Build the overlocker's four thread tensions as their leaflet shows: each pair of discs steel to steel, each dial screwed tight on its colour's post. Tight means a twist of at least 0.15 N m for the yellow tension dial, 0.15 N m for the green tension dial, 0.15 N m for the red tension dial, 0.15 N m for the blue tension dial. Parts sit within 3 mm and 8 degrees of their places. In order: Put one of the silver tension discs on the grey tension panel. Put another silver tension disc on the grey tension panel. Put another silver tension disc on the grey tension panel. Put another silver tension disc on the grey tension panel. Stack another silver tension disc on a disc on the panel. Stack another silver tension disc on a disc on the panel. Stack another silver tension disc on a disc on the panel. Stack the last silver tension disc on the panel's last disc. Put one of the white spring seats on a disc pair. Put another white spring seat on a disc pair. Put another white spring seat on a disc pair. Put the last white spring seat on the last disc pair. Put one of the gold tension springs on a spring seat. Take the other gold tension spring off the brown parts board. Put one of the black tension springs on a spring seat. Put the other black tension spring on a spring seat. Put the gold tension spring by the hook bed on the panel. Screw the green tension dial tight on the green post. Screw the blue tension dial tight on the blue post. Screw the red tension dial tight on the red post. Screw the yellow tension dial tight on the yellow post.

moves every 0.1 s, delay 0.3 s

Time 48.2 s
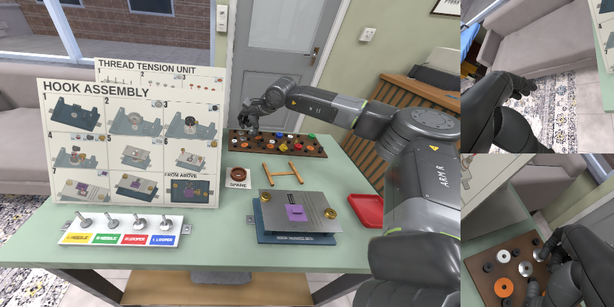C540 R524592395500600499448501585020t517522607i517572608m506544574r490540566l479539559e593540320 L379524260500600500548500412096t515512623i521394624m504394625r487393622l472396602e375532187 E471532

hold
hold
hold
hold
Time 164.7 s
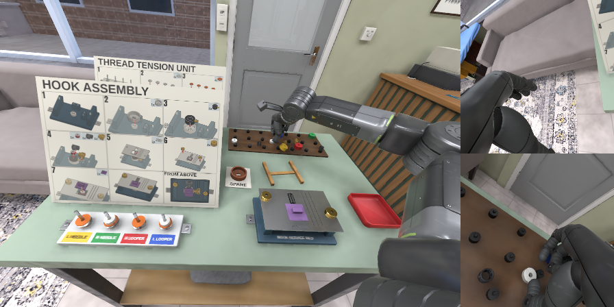C540 R553594392500600500507500600016t517525606i517569608m506543574r490540566l478539559e606541311 L379523260500600500548500412096t515512623i521394624m504394625r487393622l472396602e375532187 E471532

R501506499
R502512499
R502513498
R501510499
R500507499
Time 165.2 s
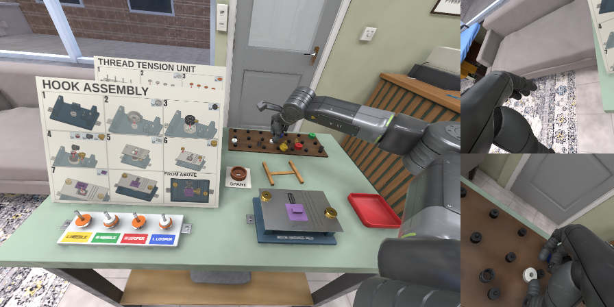C540 R553596392500600500507500600016t517525606i517569608m506543574r490540566l478539559e607542311 L379523260500600500548500412096t515512623i521394624m504394625r487393622l472396602e375532187 E471532

R500504499
R500501499
hold
hold
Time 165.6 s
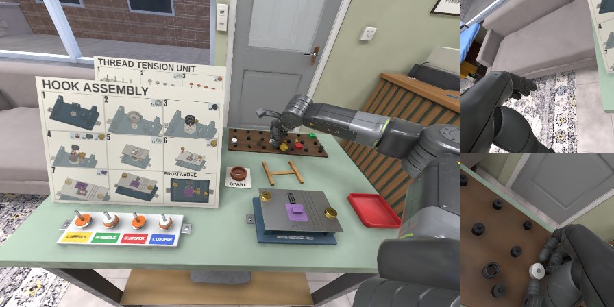C540 R553600392500600500507500600016t517525606i517569608m506543574r490540566l478539559e607543311 L379523260500600500548500412096t515512623i521394624m504394625r487393622l472396602e375532187 E471532

Rt501505500i501495500
hold
hold
Ri500496501
Ri500496501
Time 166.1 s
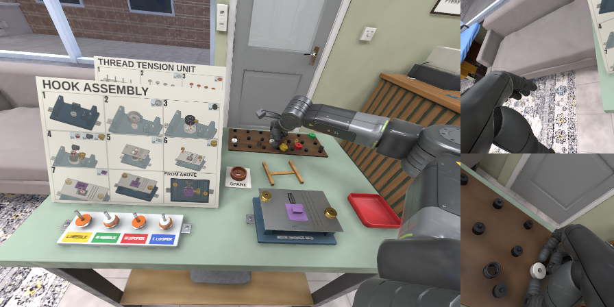C540 R553600392500600500507500600011t517528607i518566607m506543574r490540566l478539559e607543311 L379523260500600500548500412096t515512623i521394624m504394625r487393622l472396602e375532187 E471532

Rt500499500i499500500
Rt500500499i500498499m500500499r500500499l501500499
Rm500500497r500500497l501500497
R500498499t500503499i501496499
